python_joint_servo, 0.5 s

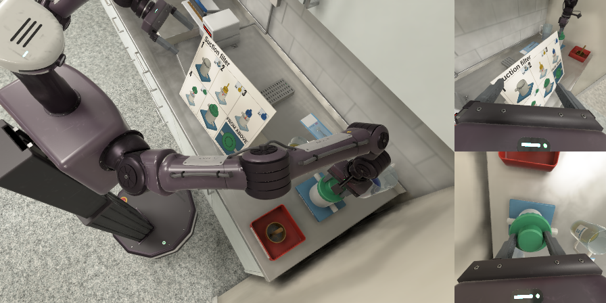R joints -47 129 11 53 -71 45 88, 473 -632 135, 0 0 -100, 12 99 0, 59. L joints 74 58 -42 121 -65 14 -90, 473 56 312, 32 -78 -54, -93 -35 -4, 110. Torso joints 734. Base. Camera 39 -499 900, 34 25 -91, 66 -75 4
right.servo_j([-0.821, 2.246, 0.197, 0.920, -1.235, 0.790, 1.533])
right.gripper.move(0.059)
left.servo_j([1.300, 1.009, -0.736, 2.119, -1.140, 0.245, -1.577])
left.gripper.move(0.110)
torso.move(0.734)
base.move(0.000, 0.000, 0.000)

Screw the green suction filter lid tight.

right.servo_j([-0.786, 2.282, 0.137, 0.920, -1.229, 0.843, 1.547])
right.gripper.move(0.070)
left.servo_j([1.296, 1.013, -0.735, 2.121, -1.137, 0.246, -1.579])
torso.move(0.735)
